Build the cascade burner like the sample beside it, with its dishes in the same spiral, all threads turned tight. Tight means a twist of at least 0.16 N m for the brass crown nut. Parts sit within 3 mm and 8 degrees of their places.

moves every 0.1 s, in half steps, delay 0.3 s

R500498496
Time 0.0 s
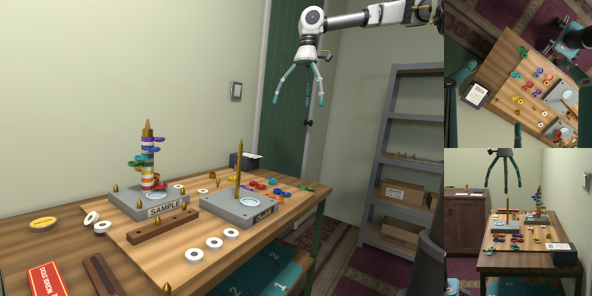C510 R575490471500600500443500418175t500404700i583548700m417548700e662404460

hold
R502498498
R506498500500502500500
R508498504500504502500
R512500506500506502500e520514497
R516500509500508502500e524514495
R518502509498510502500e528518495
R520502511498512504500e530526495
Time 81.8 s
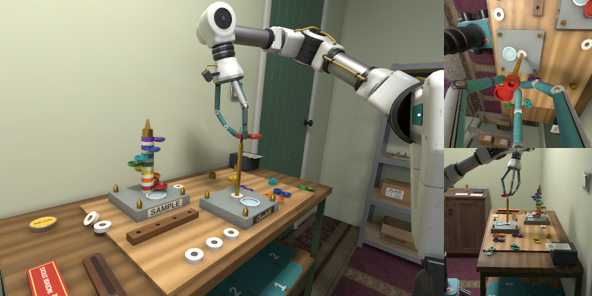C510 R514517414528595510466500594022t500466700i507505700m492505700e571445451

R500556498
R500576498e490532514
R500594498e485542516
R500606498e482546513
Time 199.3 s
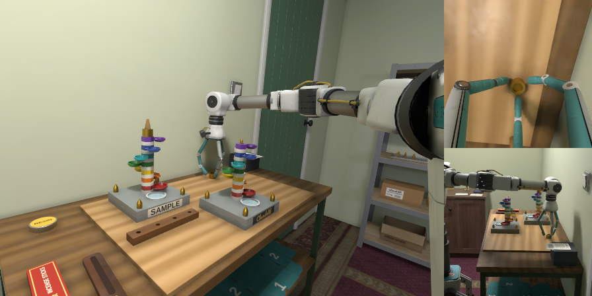C510 R495567478500600500457500591043t500472700i524514699m476514699e575487436

Rt500503500i498499500m502499500
Rt500509500i493496500m507496500
Rt500512500i490494500m510494500
Rt500511500i490494500m510494500
Rt500500499i496498500m504497500
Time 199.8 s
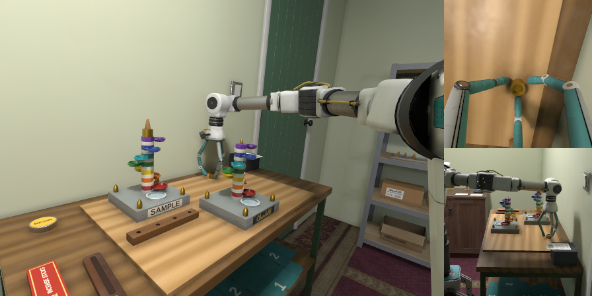C510 R495568478500600500458500591038t500475700i522513699m478513699e575487436

Rt500504498i496498498m505497498
Rt500508497i491495496m510494496
Rt500513496i487492495m514492494
R502494496
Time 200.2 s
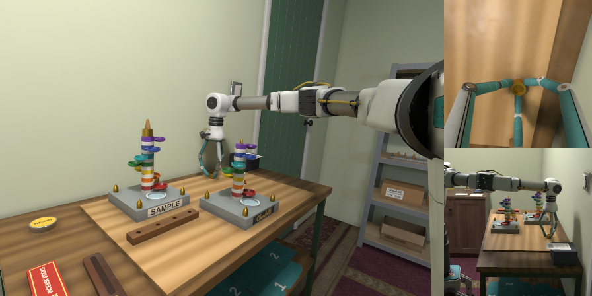C510 R495568478500600500457500591027t500480699i517510700m483510700e575487436

R502482496i487492495
R502462492
R507432476
R514408454
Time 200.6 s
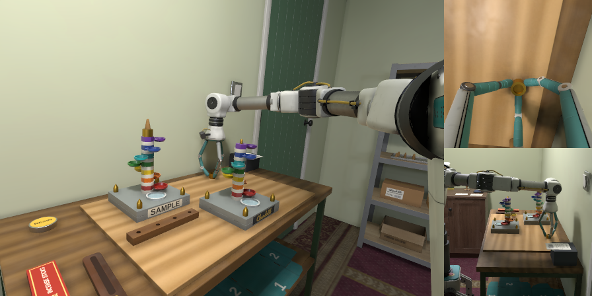C510 R495567478500600500457500591025t500482699i517510699m484510699e575487436

R520392431e540454499
R525390415
R527394403
R532400397
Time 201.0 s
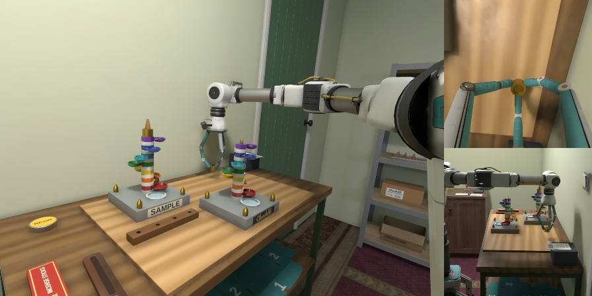C510 R497553472499600501458499591025t500482699i517510699m483510699e580481436

R532404393
R532406391498502498500
R532410389
R532414387e528470491
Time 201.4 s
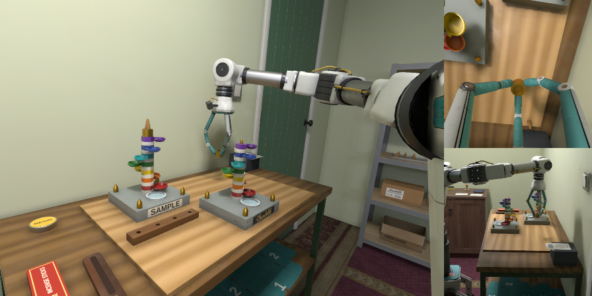C510 R503533452499600501458499591025t500482699i517510699m483510699e590475435

R534420383
R536426381
R536442379
R534462383t500510497i486493495
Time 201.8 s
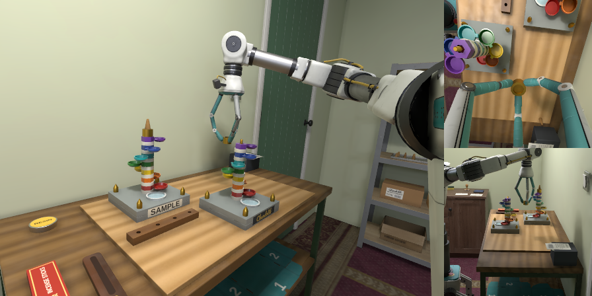C510 R508520435500600501458499591025t500482699i517510699m483510699e595469434

R527484405
R518498433
R509504464
R505502484
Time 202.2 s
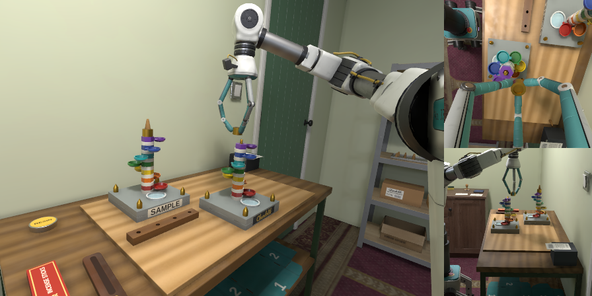C510 R514513415500600501458499591025t500482699i516510699m483510699e597467433

hold
Ri488491495m514491494
hold
hold
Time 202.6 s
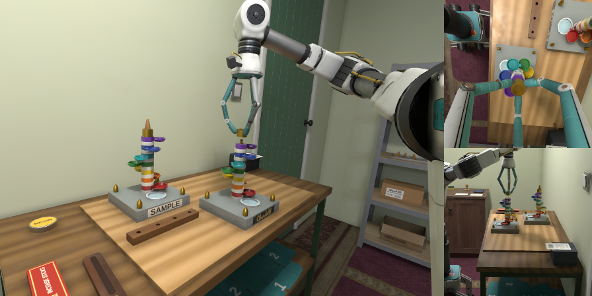C510 R516513411500600500458500591025t500482699i516511699m483510699e598467433

R500502496
R500506494
R500510494
R500508496
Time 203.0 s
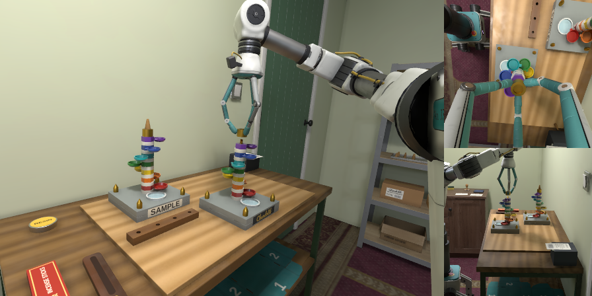C510 R516513411500600500458500591025t500482699i517509699m483510699e598467433

R500508496
R500506496
R502506496
R502506498
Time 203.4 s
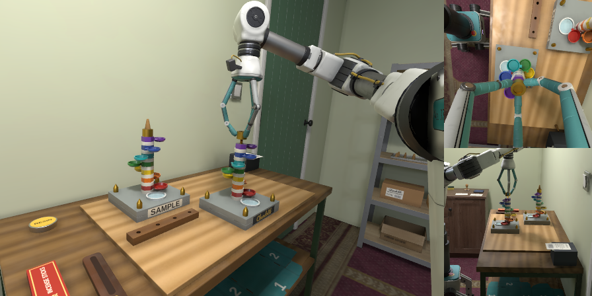C510 R516515411500600500458500591025t500482699i517509699m483510699e598468433

hold
R500500496t500509498i486493495m514492495
R500500496
hold
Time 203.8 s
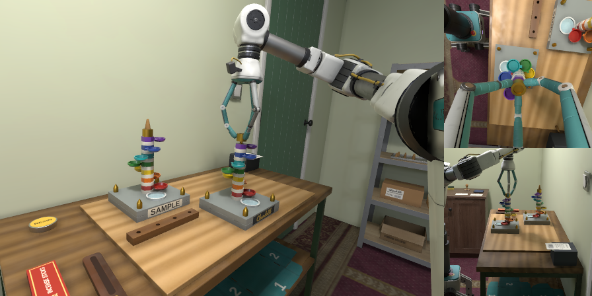C510 R516517411500600500458500591025t500482699i517509699m483510699e598468433

hold
R500500496500504500500t500511497i484491494m516490494
R500500496500512500500t500512497i483490494m517489494e506496498
R500500496500530500500
R500500496502550500500
R500500496502580500500
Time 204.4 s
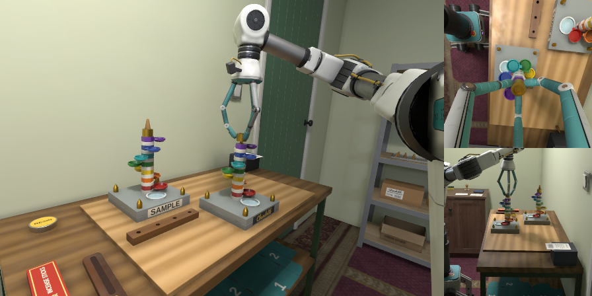C510 R516517411500600500460500592025t500482699i517510699m484510699e598468433

R498500496500606500500i482490493e506496498
R498500496500622500500
R498500498500628500500
R498500498500628500500i482492493m516488493e506492496
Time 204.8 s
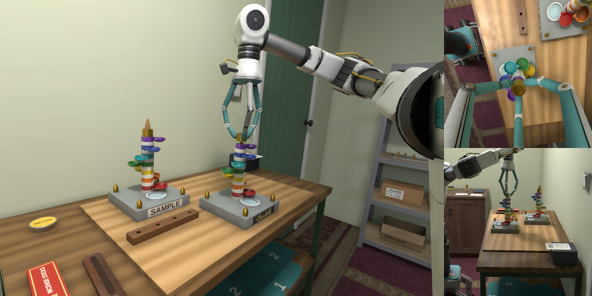C510 R516517411500600500502500600024t500483699i517509699m484511699e598467433

R498500498500628500500
R500500498500628500500
R500500498500628500500e508492496
R500500498500628500500
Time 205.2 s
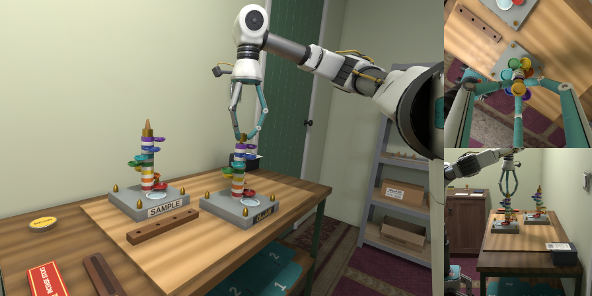C510 R515517411500600500572500570024t500483699i517510698m484510699e599465432

R500498498500628500500
R500500498500628500500e506494496
R500500498500628500500
R500500498500626500500e506490494
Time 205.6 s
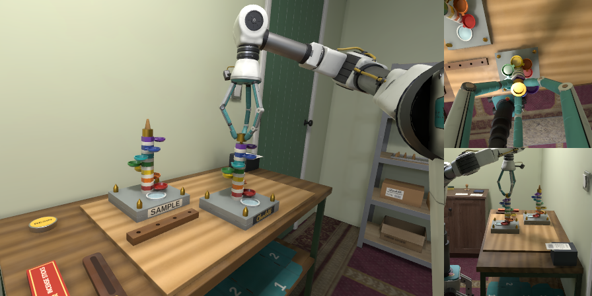C510 R515517411500600499600500498024t500483699i517510698m484510699e600463431

R500500498500626500500
R500500498500628500500e508488494
R500500498500628500500
R502500498500628500500
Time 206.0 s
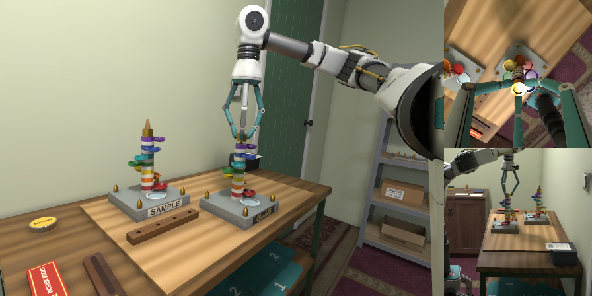C510 R515517411500600499570500429024t500483699i517510698m484510699e601461430

R502500496500628500500e508490494
R502500496500628500500
R500500496500628500500
R502500496498628500500e508490494
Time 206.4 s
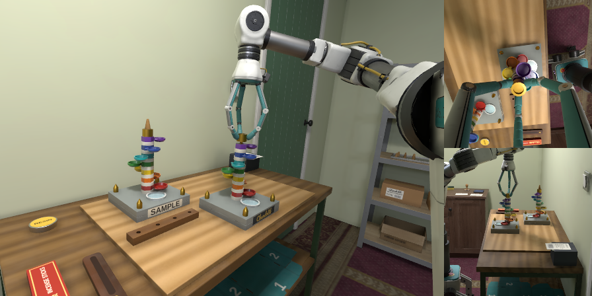C510 R516517411499600500499500400024t500483699i517510698m484510699e602459429

R500500496498624500500
R500500496500606500500
R500500496500582500500
R500500496500548500500
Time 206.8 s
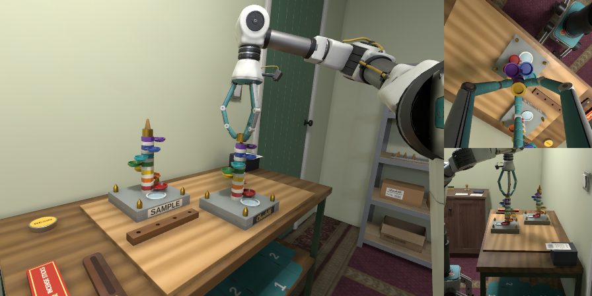C510 R516517411499600500429499429024t500482699i517509698m484510699e603456428

hold
Rt500513496i482493494m516489494
hold
hold
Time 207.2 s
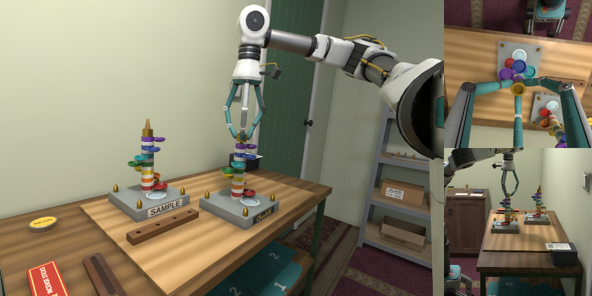C510 R516517411500600500408500461024t500482699i517509698m484510699e603455428

R500498496500500500500
hold
hold
hold
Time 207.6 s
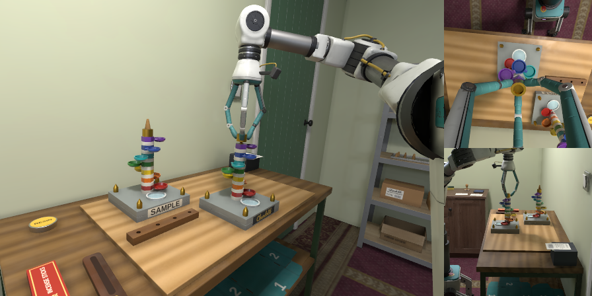C510 R516517411500600500408500461024t500482699i516510698m483510699e603455428

R500498496
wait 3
R500498496500496500500t500509497i488494496m512492496
R500498496500492500500t500503499i496498499m504498499
R498498496500488500500t500499500i501500500m499500500
R498500498500484500500t500499500i501501500m499501500
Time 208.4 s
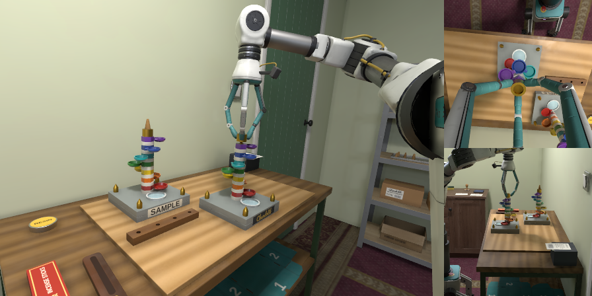C510 R516517411500600500408500460025t500482699i516510698m483510699e603455428

R498500498500468500500t500498500i502501500m498501500
R500498498500448500500t500498500i502501500m498501500
R500498496502418500500t500497500i503502500m497501500
R500498496502392500500i502501500m499501500e500514506
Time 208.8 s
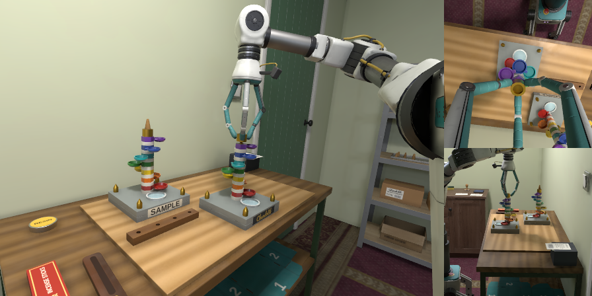C510 R516517411500600500413500451029t500480699i518511699m481511699e602456428

R498498496502376500500t500497500m499501500
R500498496500370500500i501500501
R500500496500368500500e500516506
R500498498500368500500t500499500m499500500
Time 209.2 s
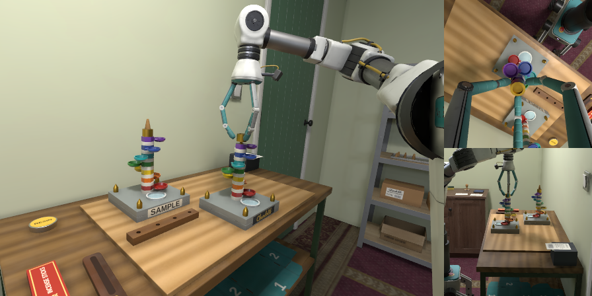C510 R515517411500600500456500410035t500476700i521512699m479512699e602457429

R500498498500368500500
R500498496500368500500
R500500498500368500500e502516506
R500498498500368500500
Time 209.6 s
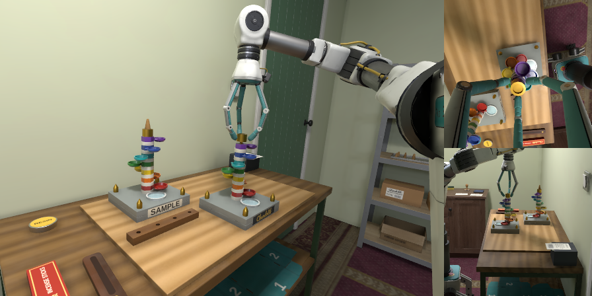C510 R515517411500600500534500406037t500475700i522512700m478512699e601460430

R500496496502368500500
R500498496502368500500e500512504
R500498496500368500500
R502498496500368500500
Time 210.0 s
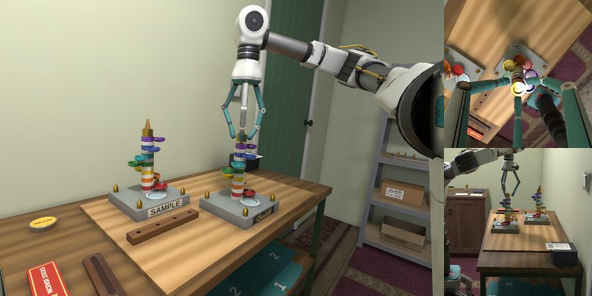C510 R515517411500600500592500460037t500475700i522512700m478512699e600462431

R500498496500368500500
R500500498500368500500e504512504
R500498498500368500500
R500498498500368500500
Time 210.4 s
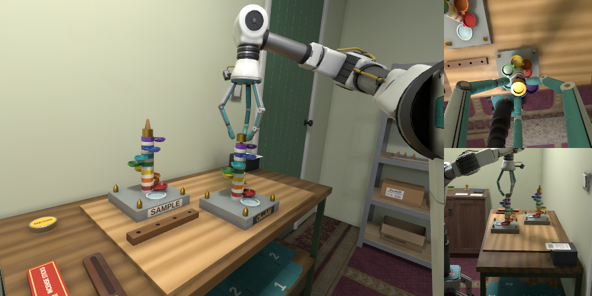C510 R515517411500600500592500539037t500475700i522512700m478512699e599464432

R500498496500366500500
R500498498500368500500e502514504
R500498496500368500500
R502498496500368500500
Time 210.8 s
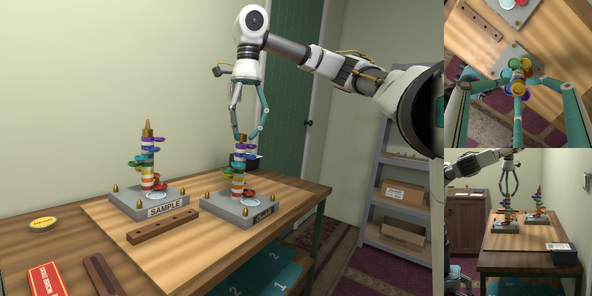C510 R515517411500600500535500594037t500475700i522512700m478512699e598466432

R502498496500368500500e504514504
R500500498500368500500
R500498498500368500500
R500498496500372500500e500510502
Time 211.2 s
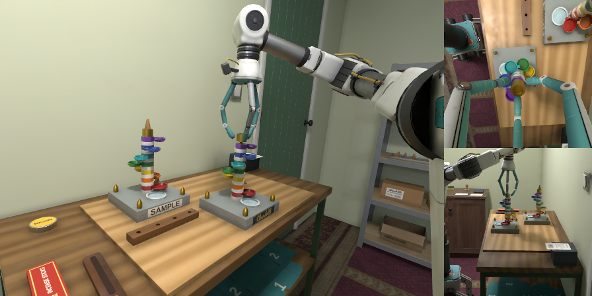C510 R515517411500600500447500585037t500475700i522512700m478512699e598468433

R500498496500390500500
R500498496500416500500
R500498496500450500500
R500498498500476500500
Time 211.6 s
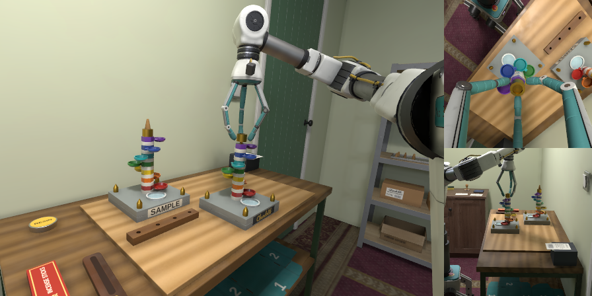C510 R515517411500600500406500534037t500475700i522512700m478512699e597469433

hold
hold
hold
hold
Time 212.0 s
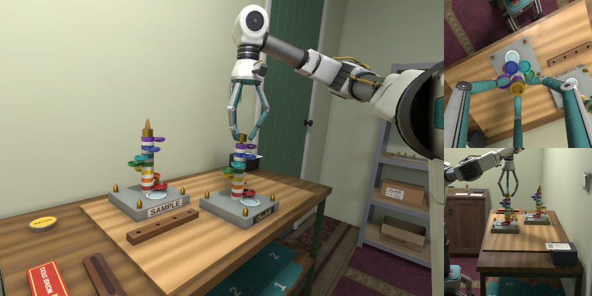C510 R515517411500600500401500512037t500475700i522512700m478512699e597470434

hold
R500498496502506500500t500506500i495497500m505498500
R500498496502514500500t500511500i491495500m509495500
R500498496500532500500t500503499i496498499m504498499
R500498496500552500500t500506498i491495497m508495497
R500498498500584500500t500511495i486492494m514491494e506496498
R502498498500610500500t500513496i484492494m515490494
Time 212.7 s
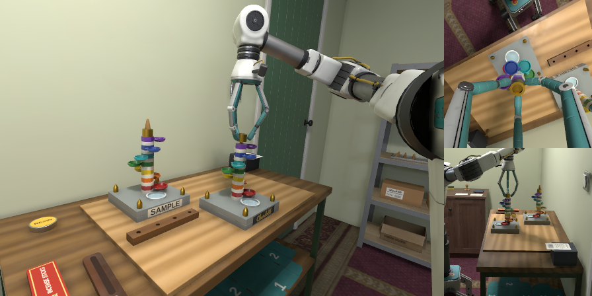C510 R515517411500600500401500517027t500480700i517510700m483510700e597470434

R502498496500626500500e512490496
R502498496500632500500m513490495
R500496496500632500500m513489495
R500496496500632500500i485491494e508496498
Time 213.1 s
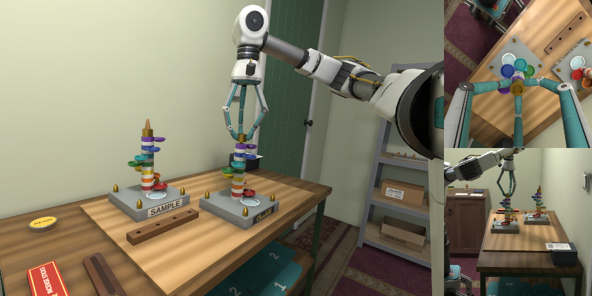C510 R515517411500600500423500564025t500481698i516509699m485510698e598469433

R500496498500632500500
R502496496502634500500e512490496
R502498496502634500500
R502496496502634500500
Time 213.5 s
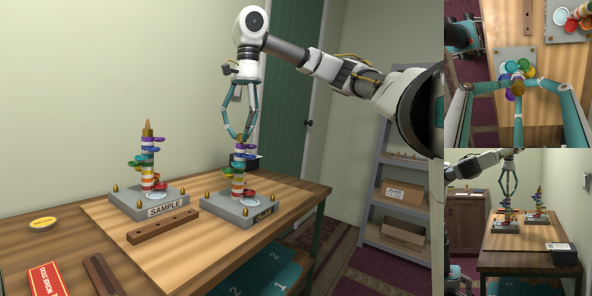C510 R516517411500600500494500600025t500481698i516509699m484510699e598467433

R502496496500634500500e512492496
R500496496500634500500
R500496496500632500500
R500498496500632500500e510492496
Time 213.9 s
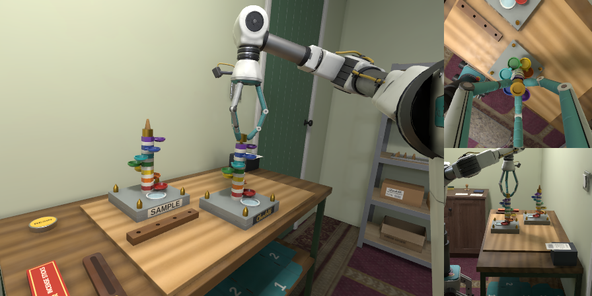C510 R516517411500600500569500573024t500481698i516509699m485510698e599465432

R500498496500632500500
R500498494502634500500
R500496494502634500500t500511497i484492494m513489495
R500498496500634500500e508488494
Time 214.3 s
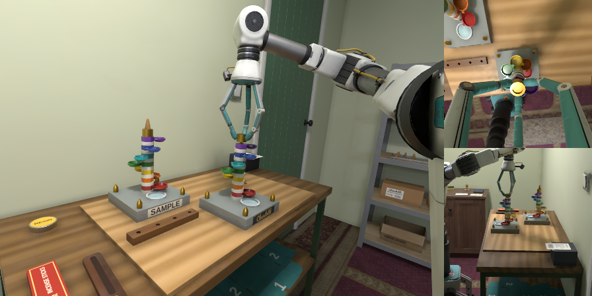C510 R516517411500600499600500500024t500481698i516509699m484510699e600463431

R500496496500632500500
R500496496500632500500
R500498496500634500500
R500498496500634500500e506490494
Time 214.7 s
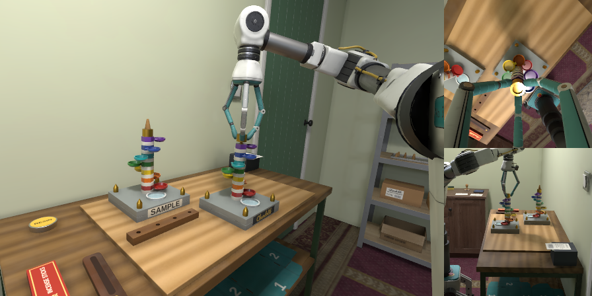C510 R516517411500600500568500427024t500481699i516509699m484509699e601461430

R500498496500634500500
R500496496500632500500
R500496496500632500500i486491494e506488494
R500496498500630500500
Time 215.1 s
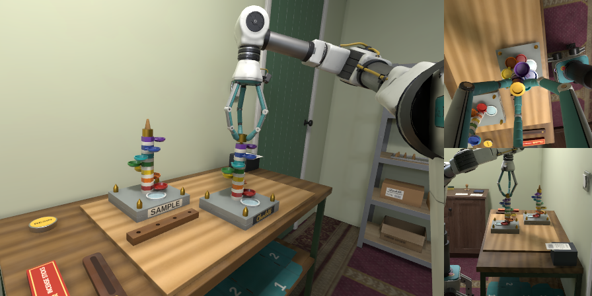C510 R516517411500600500494500400024t500481699i515509699m484509699e602459429

R500498498500612500500
R500498498500586500500
R500498498500550500500
hold
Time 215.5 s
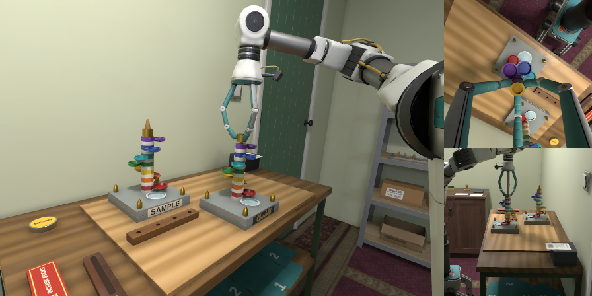C510 R516517411500600500424500435025t500480699i515509698m484509699e602456428

R500496496500506500500
hold
hold
Ri487490495
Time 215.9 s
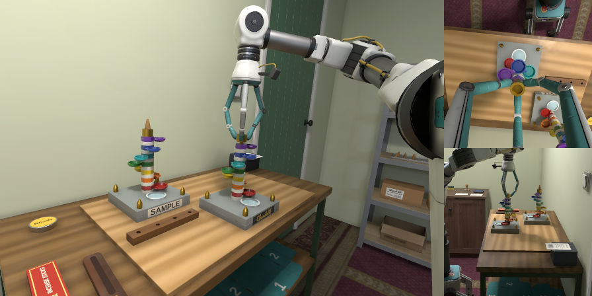C510 R515517411500600500408500460024t500481699i515509698m484509699e602456428

hold
R502496498
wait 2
R502494496500496500500t500506498i493495497m507495497
R502492496500492500500t500499500i499500500m500499500
R502492498500488500500i501500500m499500500
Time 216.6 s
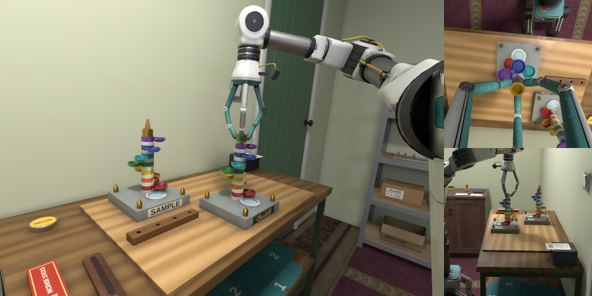C510 R515517411500600500408500461025t500480699i516509699m484509699e602456428

R502494498500484500500t500498500i502500500m499501500
R500496496502470500500t500498500i502500500m499501500e502500500
R500498496502448500500t500497500i502501500m498501500
R500498496502418500500t500498500
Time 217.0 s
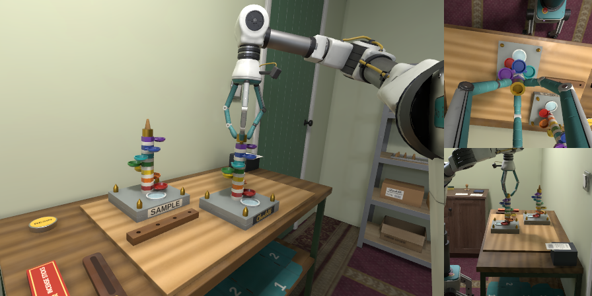C510 R516517411500600500412500453029t500479699i518510699m481510699e602456428

R500500498500392498500i502501500m498501500
R500500500500376498500t500499500i502501500m499502500e500514506
R500498498500368500500i502501500m499502500
R502496496500368500500
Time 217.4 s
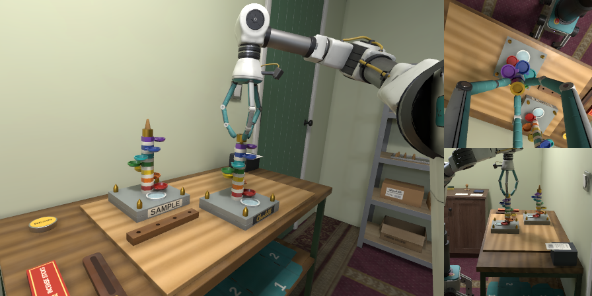C510 R516517411500600500439500421033t500476699i519511699m480511699e602457429

R502498496500368500500
R500500498500368500500e502516506
R500498498502368500500
R500496496502368502500
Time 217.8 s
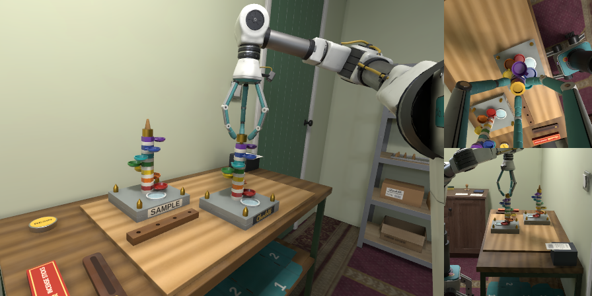C510 R516517411500600500514500401036t500475699i521512699m479513699e601460430

R500498496500368500500
R500498496500368500500e500518506
R500498498500368500500
R502498496500366500500e502514504
